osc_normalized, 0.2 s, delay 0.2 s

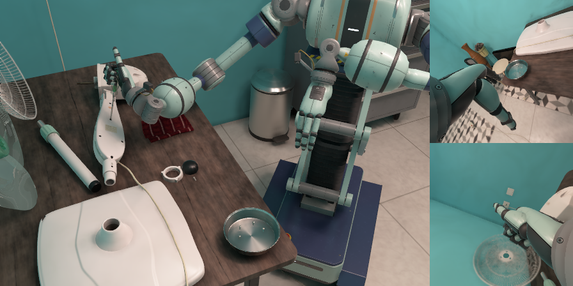R 511 -699 276, 36 -86 37, -93 -37 3, 0, tips 68 94 80, 22 39 60, 5 38 58, -12 34 52. L 517 -41 223, 0 0 -100, -100 0 0, 96, tips 15 12 123, 21 -106 124, 4 -106 125, -13 -107 122. Camera 1496 97 982, -71 -29 -64, -38 93 0

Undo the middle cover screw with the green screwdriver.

[0.071, 0.083, -0.012, -0.063, 0.087, 0.334, 1.00, 0.000, 0.000, 0.000, 0.000, 0.000, 0.000, 0.000, 0.000, 0.000, 0.000, 0.000, 0.000, 0.000, 0.000, 0.000, 0.000, 0.000, 0.000, -1.00, 0.000, 0.000, 0.000, 0.000, 0.000, 0.000, 0.000, 0.000, 0.000, 0.000, 0.000, 0.000]
